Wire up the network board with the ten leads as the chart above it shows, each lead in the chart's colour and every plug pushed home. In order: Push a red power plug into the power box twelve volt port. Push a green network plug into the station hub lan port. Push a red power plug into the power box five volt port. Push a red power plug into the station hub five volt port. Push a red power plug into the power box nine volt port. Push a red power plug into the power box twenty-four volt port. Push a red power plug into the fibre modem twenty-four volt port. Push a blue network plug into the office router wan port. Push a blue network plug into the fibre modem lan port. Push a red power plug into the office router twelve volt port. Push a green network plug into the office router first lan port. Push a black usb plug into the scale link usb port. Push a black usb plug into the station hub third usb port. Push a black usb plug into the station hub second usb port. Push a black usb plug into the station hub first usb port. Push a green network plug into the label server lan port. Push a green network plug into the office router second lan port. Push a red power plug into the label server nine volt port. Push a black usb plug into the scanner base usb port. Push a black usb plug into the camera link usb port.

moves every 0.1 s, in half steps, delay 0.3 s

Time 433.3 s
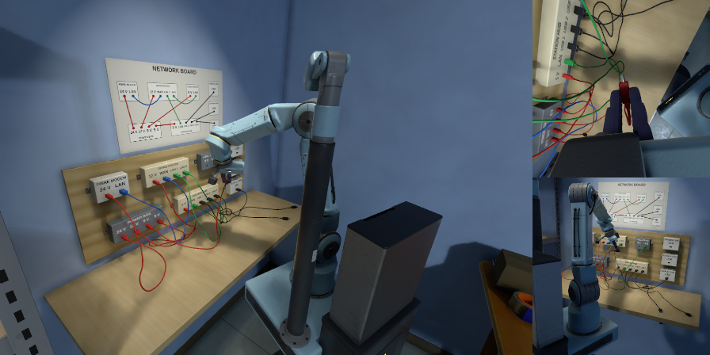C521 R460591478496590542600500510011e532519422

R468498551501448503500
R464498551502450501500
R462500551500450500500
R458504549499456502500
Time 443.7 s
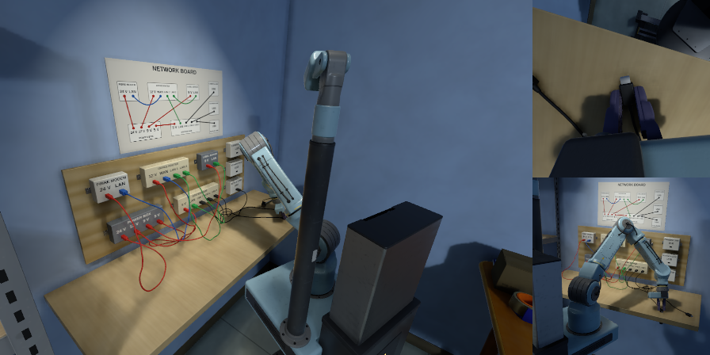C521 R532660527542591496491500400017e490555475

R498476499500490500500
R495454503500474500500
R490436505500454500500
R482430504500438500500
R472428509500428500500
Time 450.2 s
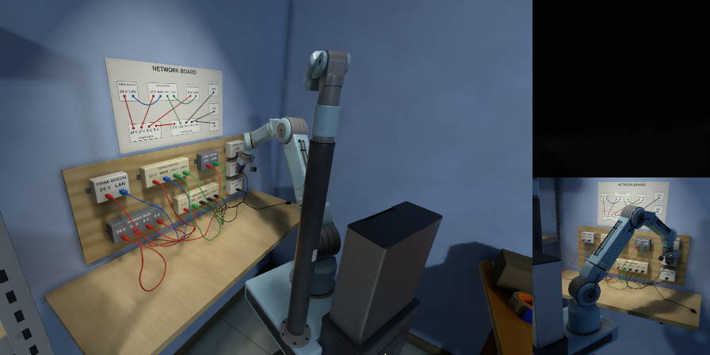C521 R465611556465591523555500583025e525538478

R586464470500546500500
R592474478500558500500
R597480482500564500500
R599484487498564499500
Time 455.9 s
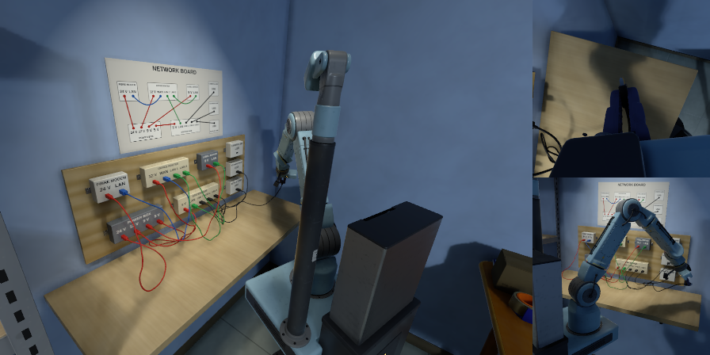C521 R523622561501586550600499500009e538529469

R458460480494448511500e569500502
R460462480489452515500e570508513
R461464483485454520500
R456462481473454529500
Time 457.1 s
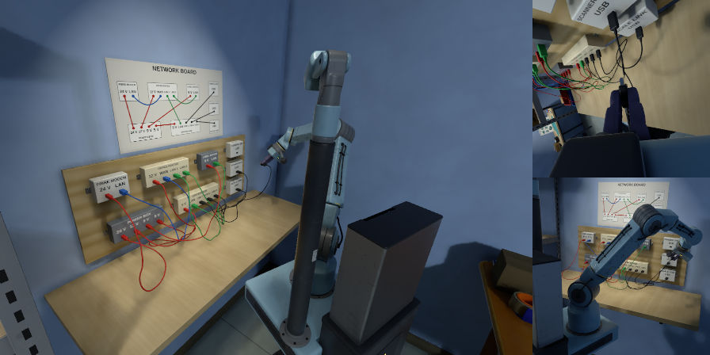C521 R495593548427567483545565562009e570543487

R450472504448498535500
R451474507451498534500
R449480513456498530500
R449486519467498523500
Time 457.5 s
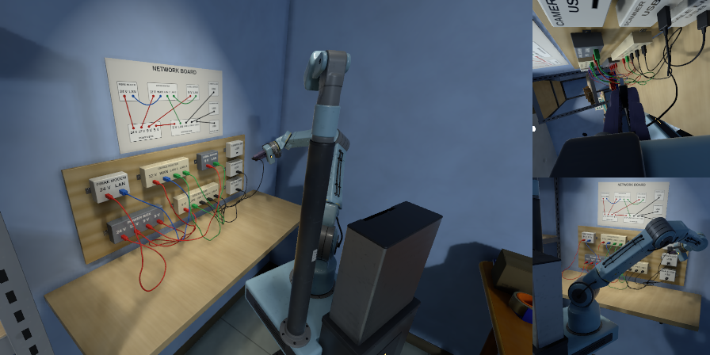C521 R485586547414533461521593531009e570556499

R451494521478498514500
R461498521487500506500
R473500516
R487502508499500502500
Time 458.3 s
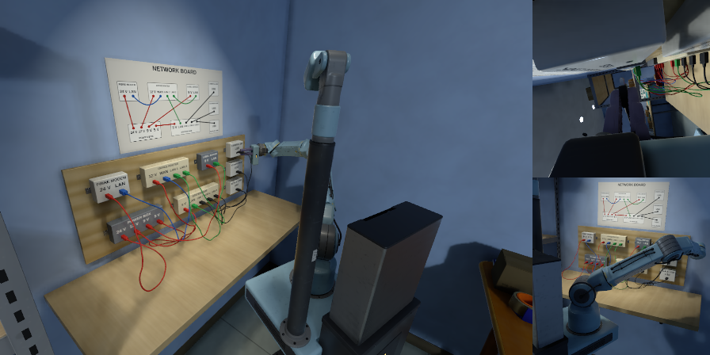C521 R468582552411500454500600500009e561569510

hold
hold
R501502504
R502506507
R504508508
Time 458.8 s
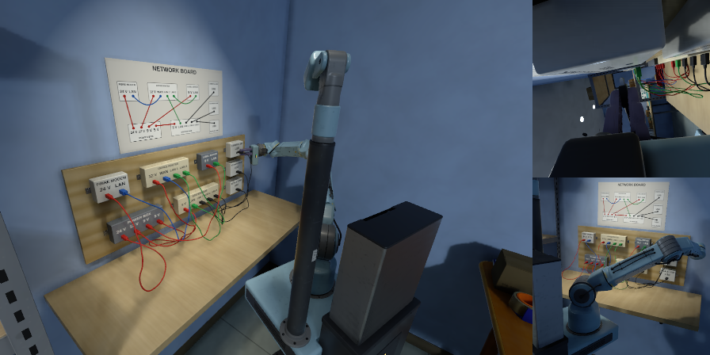C521 R468582553411500454500600500009e561569510

R504506508
R502506507
R500506506
R502506507
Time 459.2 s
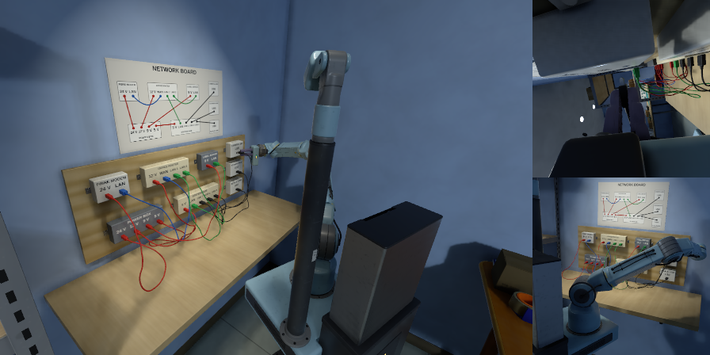C521 R469583554411500454500600500009e560571511

R501504509
R497504508
R496504507
R494502506
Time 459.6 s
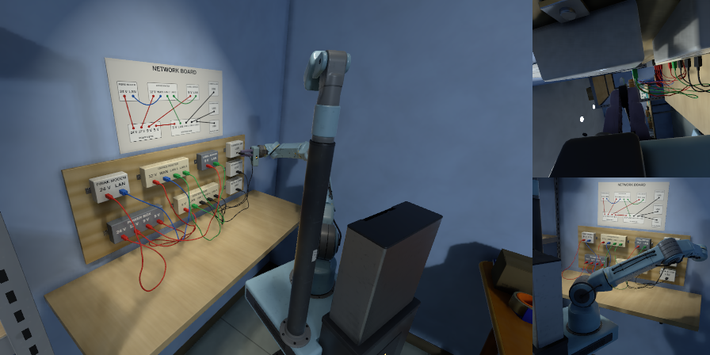C521 R469584556411500454500600500009e560572512

R494502506
R492500506
R491500508
R489500507
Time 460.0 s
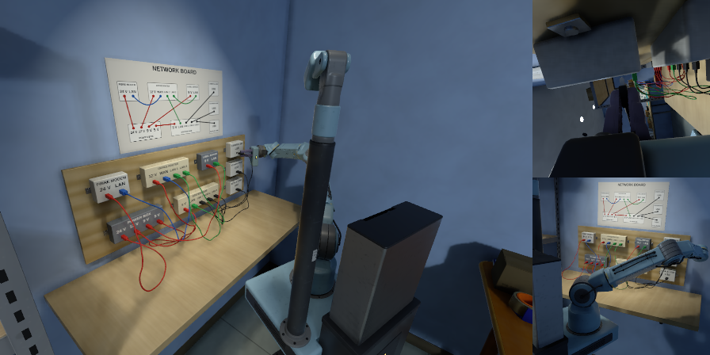C521 R468585557411500454500600500009e558574513

R489500509
R486500510
R484500511
R483500513499502502500
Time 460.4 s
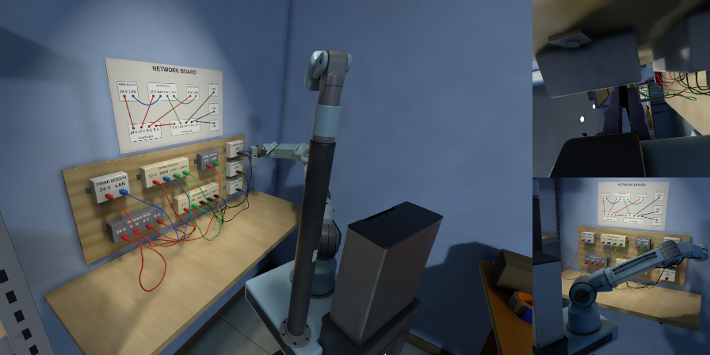C521 R467585558412500453500600500009e556575514

R486500510
R489500509
R494500506
R497500503
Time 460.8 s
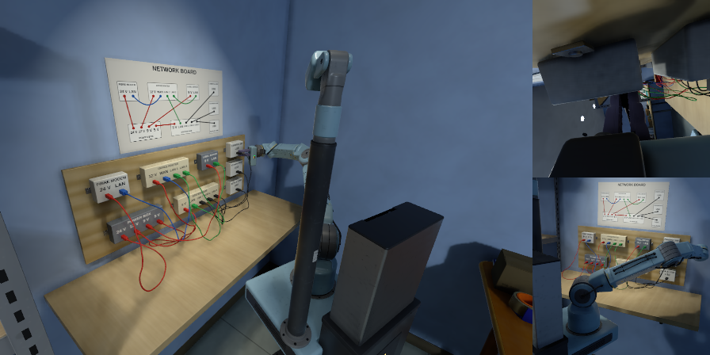C521 R466585559412500452500600499009e554577515

R499500502
hold
hold
R500500500
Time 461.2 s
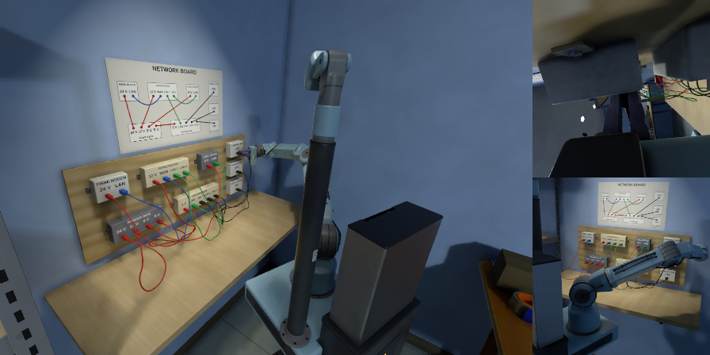C521 R466585559412499453500600499009e555576514

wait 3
R500500500500500500510
R500500500500500500508
hold
hold
R502500501
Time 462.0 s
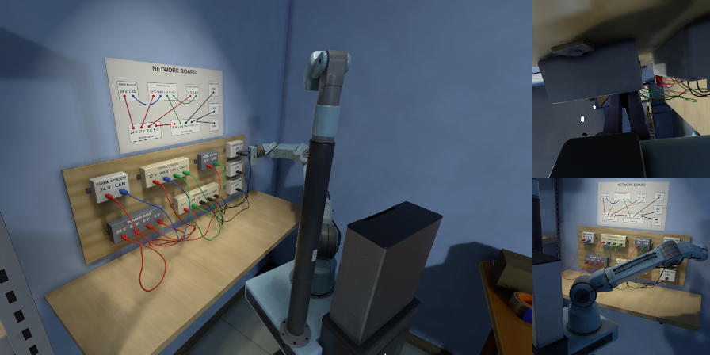C521 R466585559411499454499600500013e555576514

R502498501
R504498501
R509498503
R521498507
R546494509
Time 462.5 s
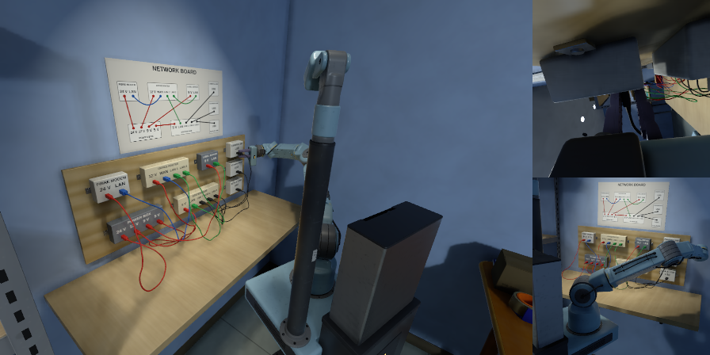C521 R466585559411499454499600499017e555576514

R569488508500500500540
R585480503500500500540
R590474494500500500540
R587468485500500500540
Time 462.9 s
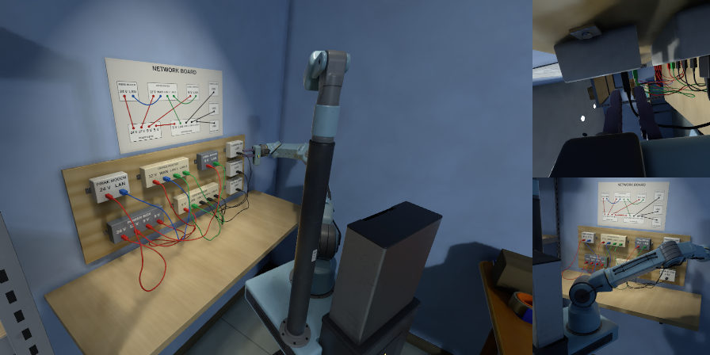C521 R476583560411499454499600499018e561575513

R583466477500500500531
R576464475
R561466476
R545472479
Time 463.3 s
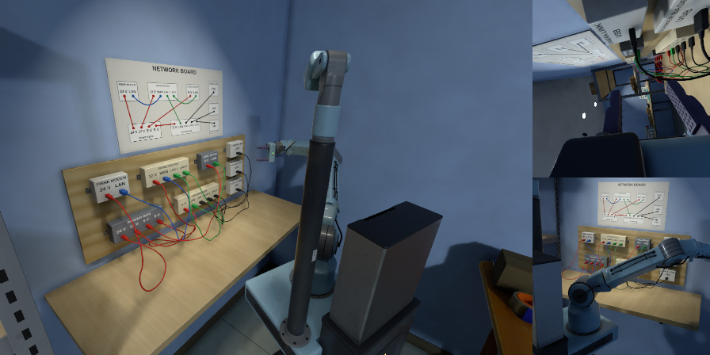C521 R495577558411499454500600499069e574568507

R531478483
R516488491
R506494496
R503498499
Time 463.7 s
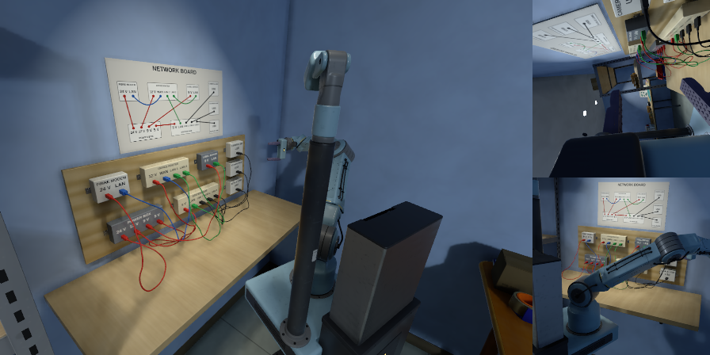C521 R506570553411499454499600499072e582563501

hold
hold
hold
hold
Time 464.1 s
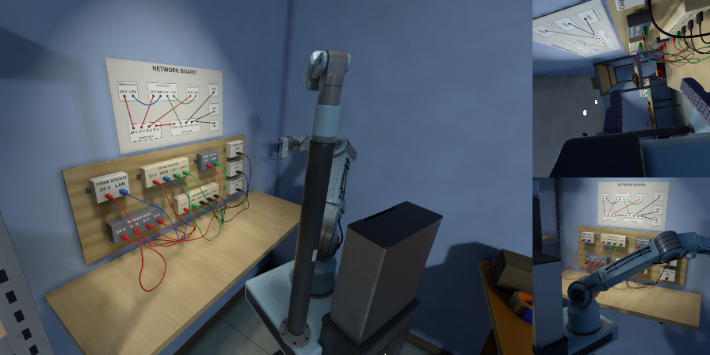C521 R507569552411499454499600499072e582562500

hold
hold
hold
hold
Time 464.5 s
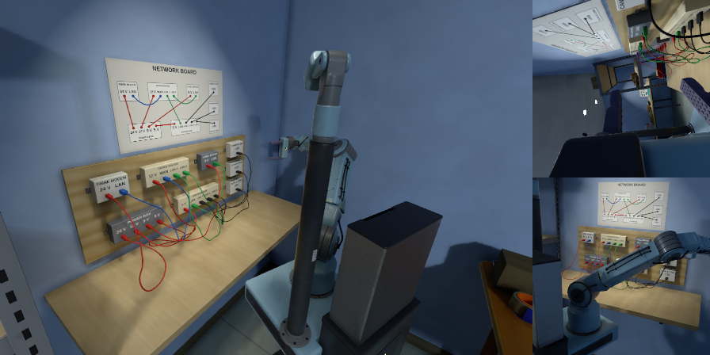C521 R507569552411499454499600499072e582562500

hold
hold
hold
hold
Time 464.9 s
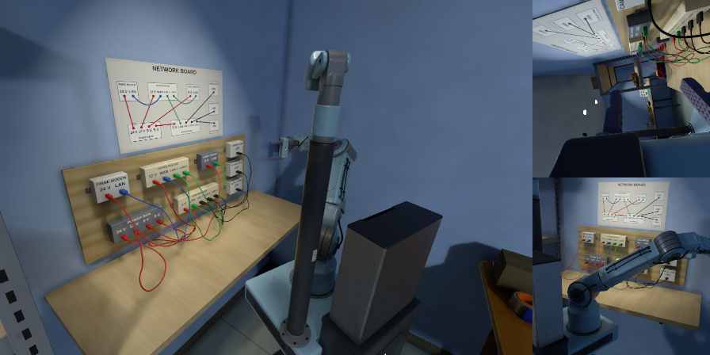C521 R507569552411499454499600499072e582562500

done
